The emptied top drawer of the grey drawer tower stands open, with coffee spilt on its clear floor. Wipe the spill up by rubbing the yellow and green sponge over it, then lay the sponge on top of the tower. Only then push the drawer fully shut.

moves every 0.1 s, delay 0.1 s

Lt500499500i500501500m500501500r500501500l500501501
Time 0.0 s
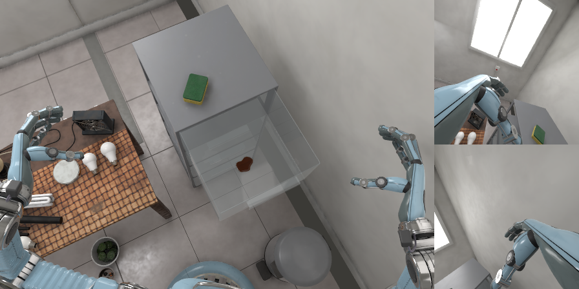C571 R583684305431550553554486583108t516523626i525655627m507655627r489656622l472656603e609737223 L412684321578547541552490415108t516477626i525345627m506345627r489344622l472344603e375728246

L504505503t500498500i500502500r500504500l500502502
L509514509t500492502i500507502m500504501r500504500
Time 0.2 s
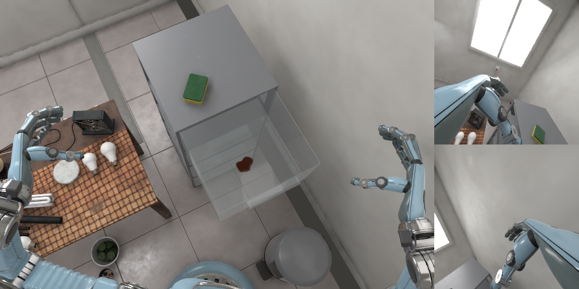C571 R583684305431550553554486583108t516523626i525655627m507655627r489656622l472656603e609737223 L412684321578547541552490415108t516476626i525345627m506345627r489345622l472345604e375728246

L515524516t500497501i500503501m500502500
L520532521500500501500t500491502i500507502m500504501
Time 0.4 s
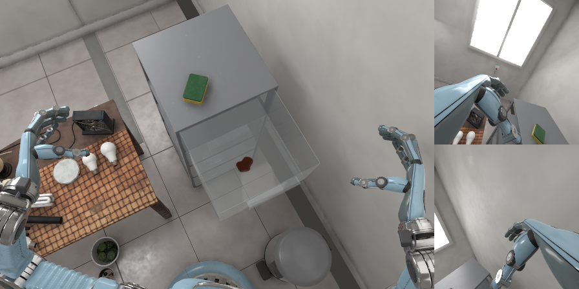C571 R583684305431550553554486583108t516523626i525655627m507655627r489656622l472656603e609737223 L416690325578547541552489415106t516472628i525350629m506348628r489348622l472346605e376731246

L523536524499500501500t500501499i500499499m500501500
L524537525499501502500
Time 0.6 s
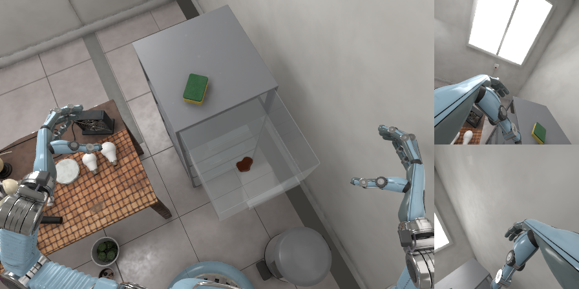C571 R583684305431550553554486583108t516523626i525655627m507655627r489656622l472656603e609737223 L419696329577548541552490415102t516469628i525352629m506349628r489348622l472346605e377733246

L524537526498501503500m500500499
L524537526497500505500i500499499
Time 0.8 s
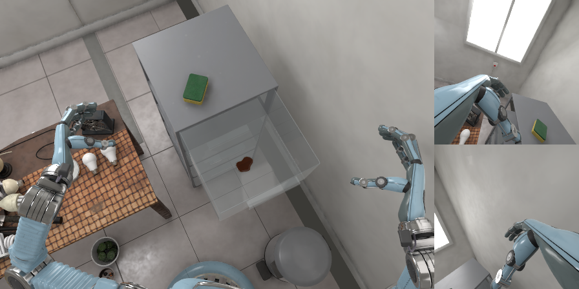C571 R583684305431550553554486583108t516523626i525655627m507655627r489656622l472656603e609737223 L426706336577551539551489415106t516472627i525349628m506349628r489348622l472346605e378736247

L524536528496499507500
L525535529495499508500
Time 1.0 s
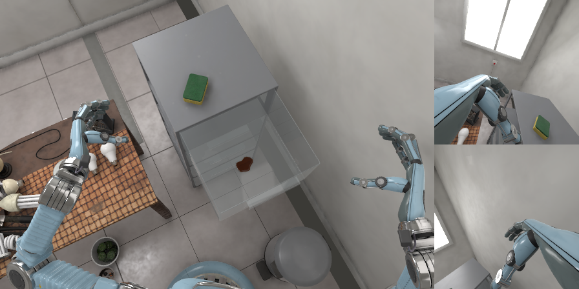C571 R583684305431550553554486583108t516523626i525655627m507655627r489656622l472656603e609737223 L432715342574556538552489415107t516472627i525349627m506349627r489348622l472346605e378735249

L524532530494500511500
L522528530493500514500
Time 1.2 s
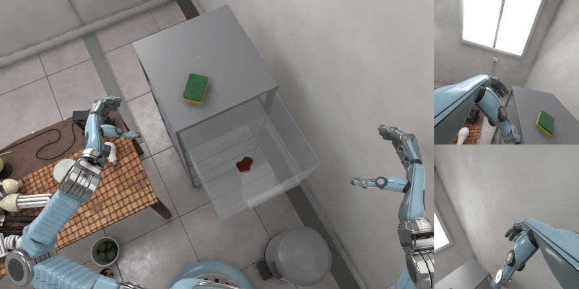C571 R583684305432550553554486583108t516523626i525655627m507655627r489656622l472656603e609737223 L437723349569563535552490415107t516473627i525349627m506349627r489348622l472346605e379730255

L519522527492499515500
L515517523491499516500
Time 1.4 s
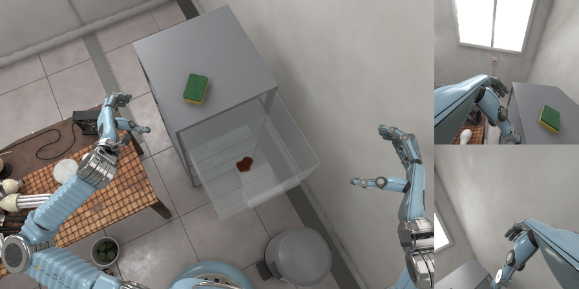C571 R583684305432550553554486583108t516523626i525655627m507655627r489656622l472656603e609737223 L441729355561573531553490416107t516473627i525349627m506349627r489348622l472346605e380721263

L512512521491498516500
L511508521492497516500e524485540
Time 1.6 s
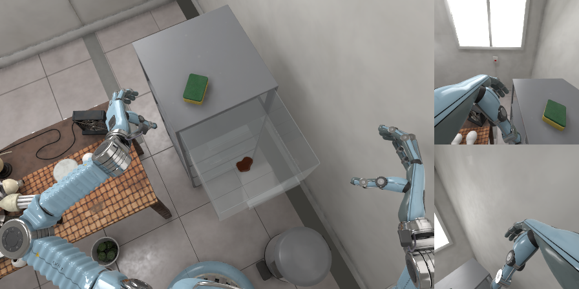C571 R583684305432550553554486583108t516523626i525655627m507655627r489656622l472656603e609737223 L443731358554580527555491417107t516473627i525349627m506349627r489348622l472346605e382716267

L514506521492497515500
L520505522491496515500
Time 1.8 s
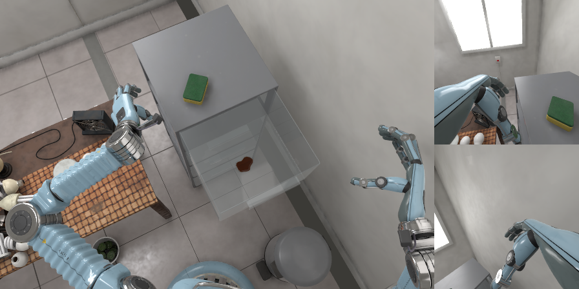C571 R583684305432550553554486583108t516523626i525655627m507655627r489656622l472656603e609737223 L445734362543587523558493419107t516473627i525349627m506349627r489348622l472346605e387713275

L526502522491495515500
L531500522491494514500
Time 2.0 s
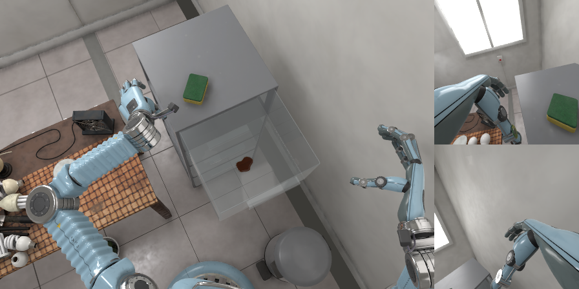C571 R583684305432550553554486583108t516523626i525655627m507655627r489656622l472656603e609737223 L450735367533593518561493421107t516473627i525349627m506349627r489348622l472346605e396714286

L535499523491492513500
L539498524492490512500
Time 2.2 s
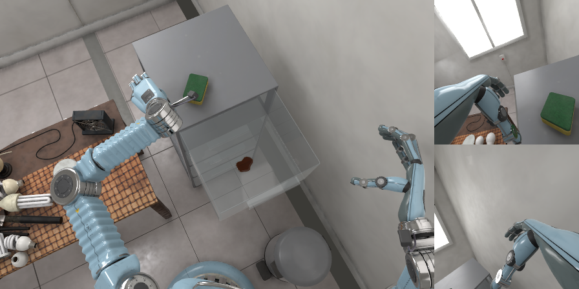C571 R583684305432550553554486583108t516523626i525655627m507655627r489656622l472656603e609737223 L456735372522597512566494425107t516473627i525349627m506349627r489348622l472346605e408715296

L542499523493489511500
L543499522494489510500
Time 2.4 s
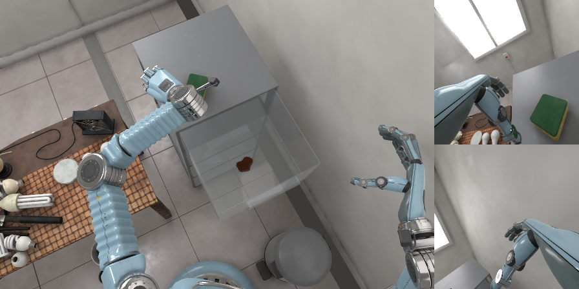C571 R583684305432550553554486583108t516523626i525655627m507655627r489656622l472656603e609737223 L467735378510599505574496433107t516473627i525349627m506349627r489348622l472346605e433712307

R500499499 L538499518496490509500
L529500513497492506500
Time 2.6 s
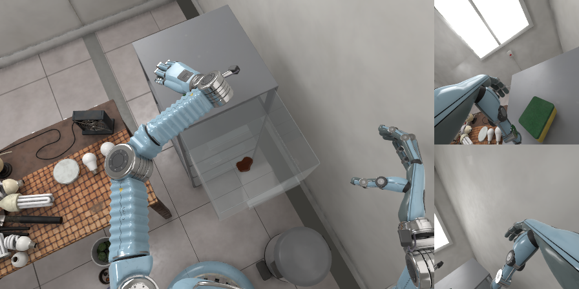C571 R584684305432550553554486583108t516523626i525655627m507655627r489656622l472656603e609737223 L476735382503600501579499439107t516473627i525349627m506349627r489348622l472346605e450708310

L517500508499495503500
hold
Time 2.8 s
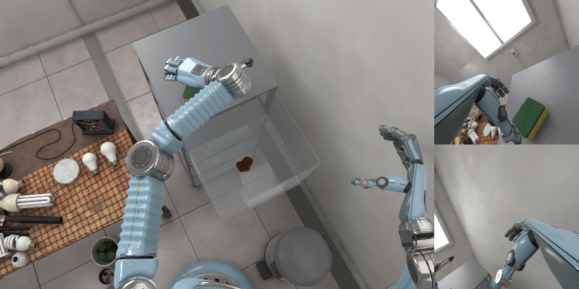C571 R584684305432550553554486583108t516523626i525655627m507655627r489656622l472656603e609737223 L480735384500600500581500442107t516473627i525349627m506349627r489348622l472346605e456707310

L500501501
hold
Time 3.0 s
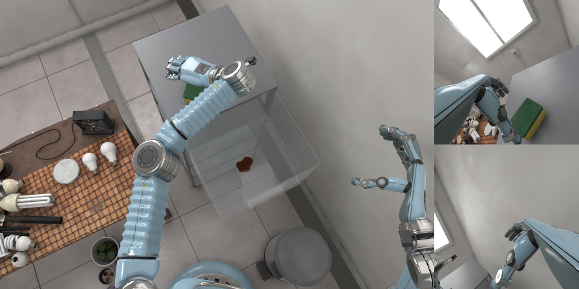C571 R583684305431550553554486583108t516523626i525655627m507655627r489656622l472656603e609737223 L480735384499600500582501443107t516473627i525349627m506349627r489348622l472346605e460706309

R500500499 Li500502500m500501500r500501500l500501501
L500506503499498498500t500496502i500505500m500505500r500505500l500504501
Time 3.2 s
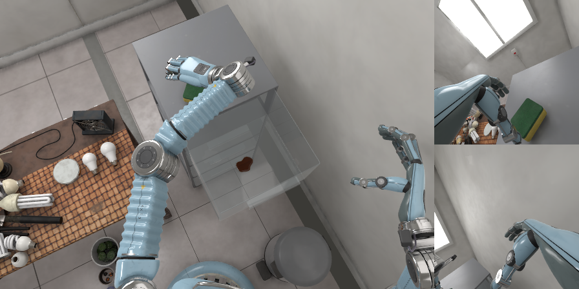C571 R583684305431550553554486583108t516523626i525655627m507655627r489656622l472656603e609737223 L480735384500600500582501443107t516473627i525349627m506349627r489348622l472346605e460706309

L500514508497494496500t500492501i500505500m500505500
L500524511497491495500t500491499i500505500m500505500r500505500l500505500
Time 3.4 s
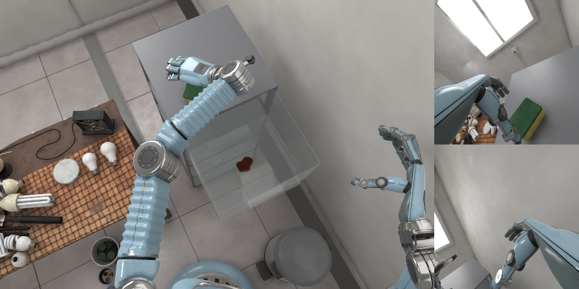C571 R583684305431550553554486583108t516523626i525655627m507655627r489656622l472656603e609737223 L480738386503600498584497446099t516469628i525354627m506353627r489352622l472351607e463706309

R500500500 L501533511497491494500t500495499i500505500m500505500r500505500l500504499
L501534507498494495500t500499499
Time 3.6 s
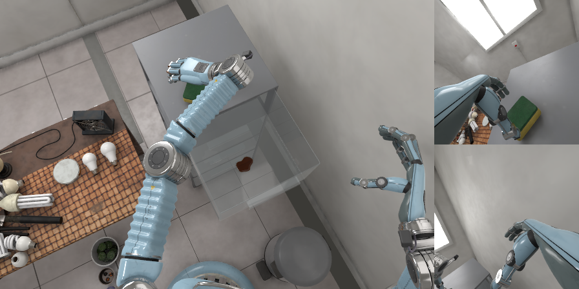C571 R583684305431550553554486583108t516523626i525655627m507655627r489656622l472656603e609737223 L481745388508600496588491453091t516464627i525357627m506356627r489355622l472354607e471705307

L500529503500497498500r500503500
L499518501
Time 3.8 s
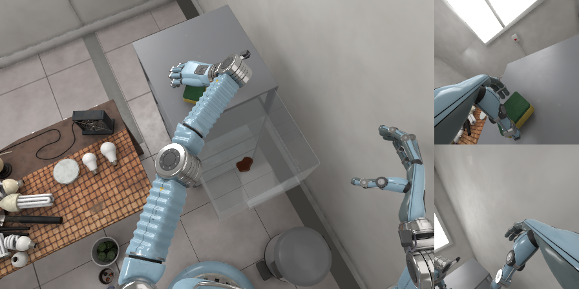C571 R584684305431550553554486583108t516523626i525655627m507655627r489656622l472656603e609737223 L481752389510599495589489455091t516466628i525358627m506358627r489357622l472355606e475707307

L500507500t500501501i500502501m500501501
L500501500t500499502i500504501m500502500
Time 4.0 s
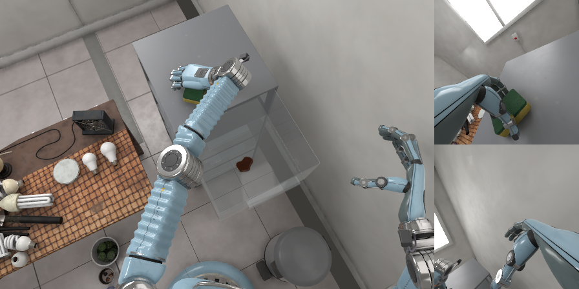C571 R583684305431550553554486583108t516523626i525655627m507655627r489656622l472656603e609737223 L481753389509599496589490455089t516465628i525359627m506358627r489358622l472355606e474708307

L500500500500500500500t500502499i500501500m500501500r500505500l500502500
Lt500499498i500501500m500501500r500506500l500507500
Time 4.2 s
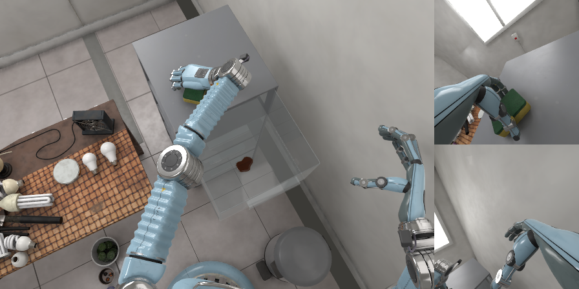C571 R583684305431550553554486583108t516523626i525655627m507655627r489656622l472656603e609737223 L481753389509599496589490455088t516465629i525361628m506360627r489358622l472355606e475708306

Lt500496499i500505500m500506500r500505500
Lt500489501i500511500m500512500r500512500l500512500
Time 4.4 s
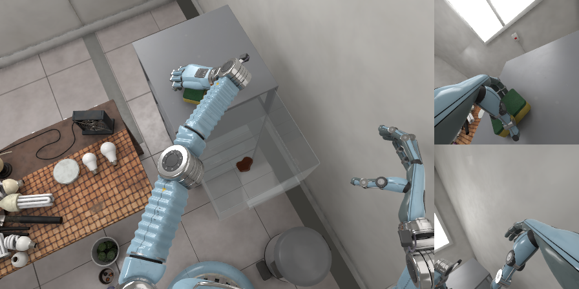C571 R583684305431550553554486583108t516523626i525655627m507655627r489656622l472656603e609737223 L481754389509599495589490455086t516464627i525362628m506361627r489364622l472361606e475708306

Lt500489501i500511500m500512500r500512500l500512500
Lt500489500i500511500m500512500r500512500l500512500
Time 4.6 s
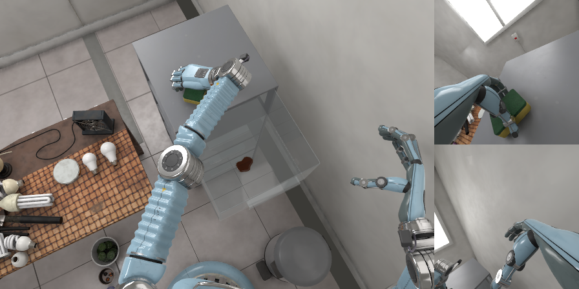C571 R583684305431550553554486583108t516523626i525655627m507655627r489656622l472656603e609737223 L481754389509599496589490455070t516457628i525370628m506371627r489373622l472370606e475708306

Lt500490500i500511500m500511500r500505500l500505500
Lt500489500i500505500m500505500r500505500l500505500
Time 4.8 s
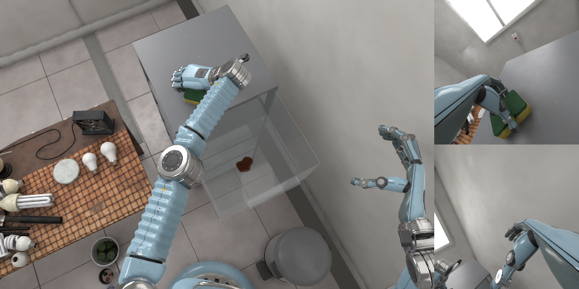C571 R583684305431550553554486583108t516523626i525655627m507655627r489656622l472656603e609737223 L481754389509599496589490455061t516453628i525374628m506376627r489377622l472375606e475708306

Lt500489500i500505500m500505500
Lt500499500i500502500m500501500r500505500l500505500
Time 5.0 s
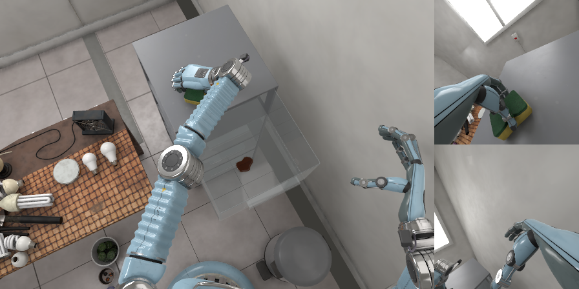C571 R583684305431550553554486583108t516523626i525655627m507655627r489656622l472656603e609737223 L481754389509599496589490455052t516447628i525377628m506379627r489380622l472378606e475708306

Lt500497500i500505499m500503499r500505500l500504500
Lt501493500i499507499m500505499r500505500l500504500
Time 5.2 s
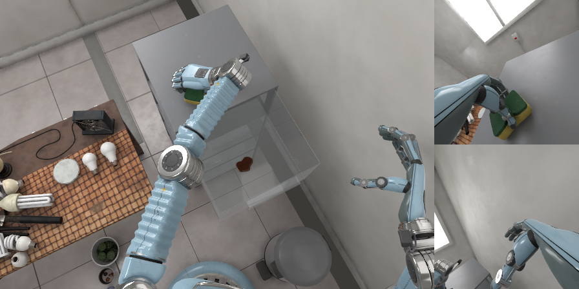C571 R583684305431550553554486583108t516523626i525655627m507655627r489656622l472656603e609737223 L481754389509599496589490455052t516448628i525379627m506379627r489382622l472380606e475708306

Li499507499
Lt500492500i500506500m500504500r500503500l500502500
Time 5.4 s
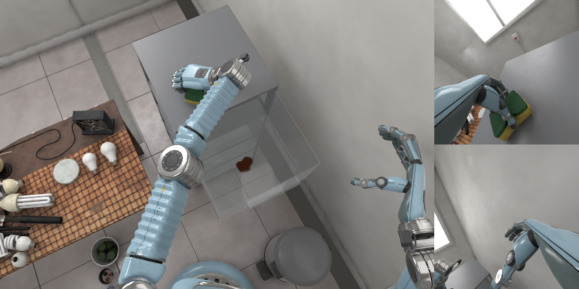C571 R583684305431550553554486583108t516523626i525655627m507655627r489656622l472656603e609737223 L481754389509599496589490455047t516445628i525381627m506381627r489384622l472382606e475708306

Lt500492500i500506500m500504500r500503500l500503500
Li500506500m500504500r500503500
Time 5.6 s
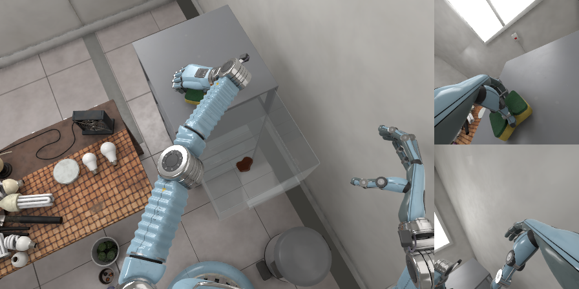C571 R583684305431550553554486583108t516523626i525655627m507655627r489656622l472656603e609737223 L481754389509599496589490455043t516443628i525383627m506383627r489386622l472384606e475708306

Lt500493500i500506500m500504500r500503500l500502500
L500501500m500504500r500503500l500502500
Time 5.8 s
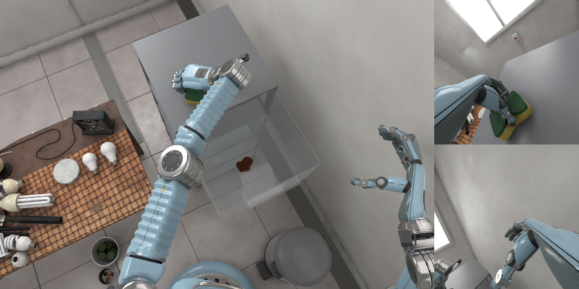C571 R583684305431550553554486583108t516523626i525655627m507655627r489656622l472656603e609737223 L481753389509599496589490455040t516442628i525385627m506384627r489387622l472385606e475708306

Lt500495500i500504500r500503500
Lt500497500i500503500r500503500l500502500
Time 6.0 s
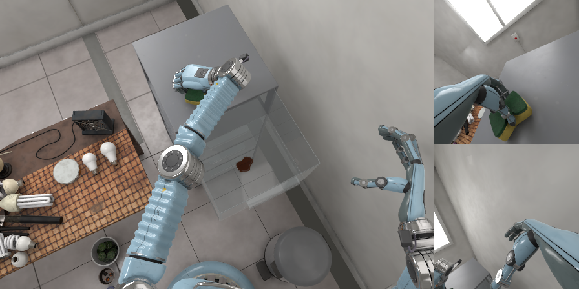C571 R583684305431550553554486583108t516523626i525655627m507655627r489656622l472656603e609737223 L481754389509599495589490455039t516441628i525386627m506385627r489387622l472386606e475708306

Lt500498500i500502500m500502500
Lt500499500i500501500m500501500
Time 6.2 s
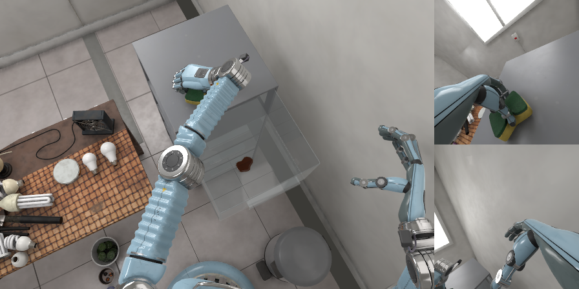C571 R583684305431550553554486583108t516523626i525655627m507655627r489656622l472656603e609737223 L481754389509599496589490455040t516442628i525385628m506386627r489388623l472387606e475708306

hold
L500501499
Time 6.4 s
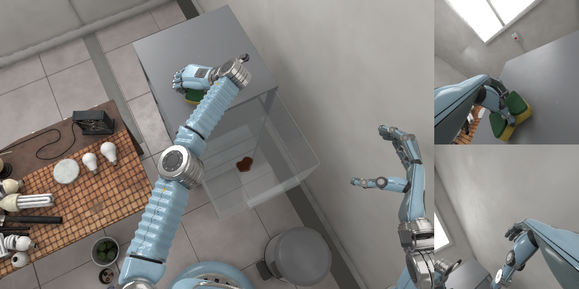C571 R583684305431550553554486583108t516523626i525655627m507655627r489656622l472656603e609737223 L481754389509599496589490455042t516443628i525385628m506385627r489389623l472388606e475708306

Lt501496500i499503500
Lt501494499m500502499
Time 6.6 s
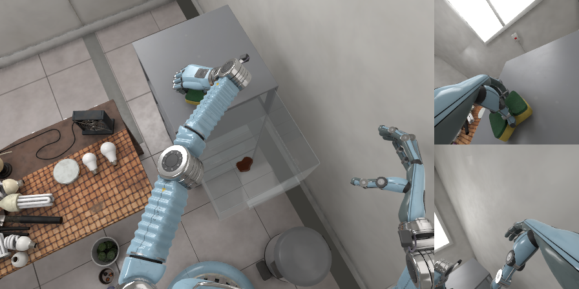C571 R583684305431550553554486583108t516523626i525655627m507655627r489656622l472656603e609737223 L481754389509599496589490455042t516444628i525384628m506385627r489389623l472388606e475708306

Li499504499
L500493498
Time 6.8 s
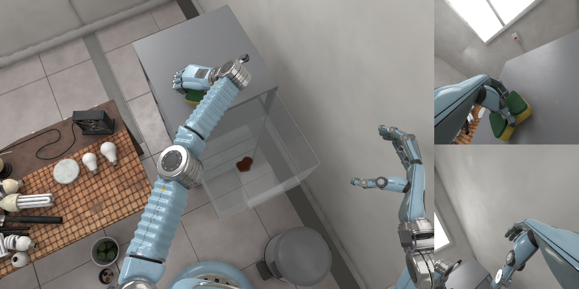C571 R583684305431550553554486583108t516523626i525655627m507655627r489656622l472656603e609737223 L481754389509599495589490455040t516442627i524384628m506385627r489389623l472388606e475708306

L500481495500501500500t500496500m500502500r500502500
L502474490500506500500t500497500i500503500l500501500
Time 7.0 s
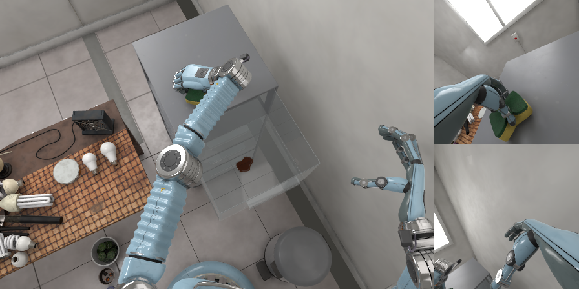C571 R584684305431550553554486583108t516523626i525655627m507655627r489656622l472656603e609737223 L481752388509599495589490455039t516441627i524385627m506385627r489389623l472388606e474708307

L507475485499512500500t500498500i500502500r500502500e463502507
L510483484498516500500t500499500e465503504
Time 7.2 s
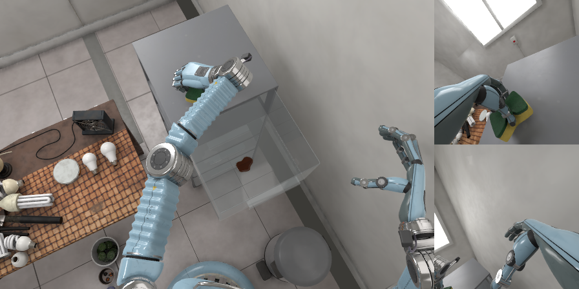C571 R584684305431550553554486583108t516523626i525655627m507655627r489656622l472656603e609737223 L482746386509599495586490449040t516442627i524385627m506385627r489389623l472388606e468708308

L512491485498518500500i500502500
L512496486498519500500
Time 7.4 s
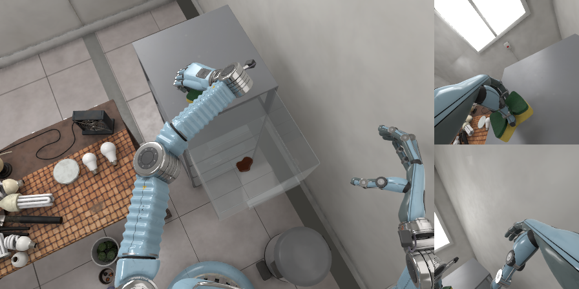C571 R583684305431550553554486583108t516523626i525655627m507655627r489656622l472656603e609737223 L485742382508599493576490436041t516443628i524385627m506386627r489390623l472388606e457710310

L512498486498519500500t500498500
L513499487499518500500i500502500
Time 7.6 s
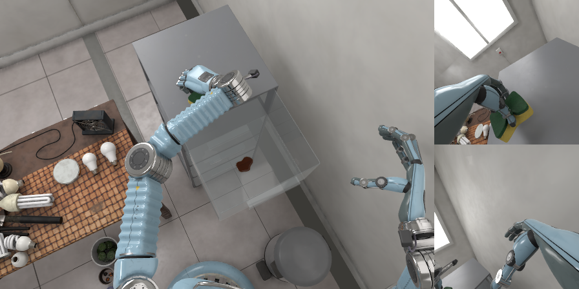C571 R583684305431550553554486583108t516523626i525655627m507655627r489656622l472656603e609737223 L488742378506599491566489426041t516443628i525385628m506386627r489390623l472388606e452712310

L514500488499518499500t500498500m500501500
L513500487498518499500
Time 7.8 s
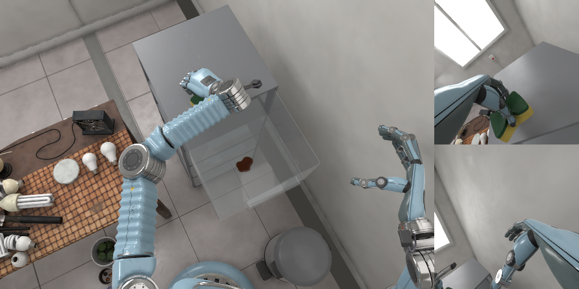C571 R583684305431550553554486583108t516523626i525655627m507655627r489656622l472656603e609737223 L491742376505599490555489417042t516443628i525384628m506385627r489390623l472388606e448713309

L513499487498518500500t500498500i500502500
L513499488498518500500
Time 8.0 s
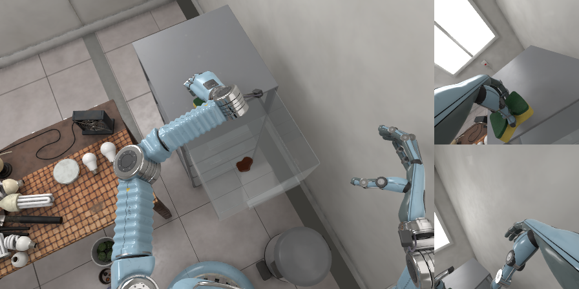C571 R583684305431550553554486583108t516523626i525655627m507655627r489656622l472656603e609737223 L494742373503599488543488410042t516444628i525384628m506385627r489390623l472388606e445714309

L513500488499518500500
L513500487499518500500t500497500m500502500e486500498
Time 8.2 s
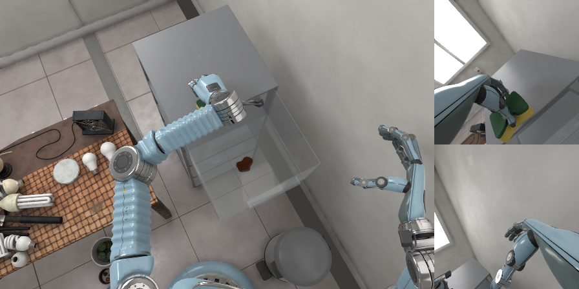C571 R583684305431550553554486583108t516523626i525655627m507655627r489656622l472656603e609737223 L496742371502599487533487407042t516444628i525384628m506385627r489390623l472388606e444715309

L513499487498518499500t500496500
L513499487498518499500
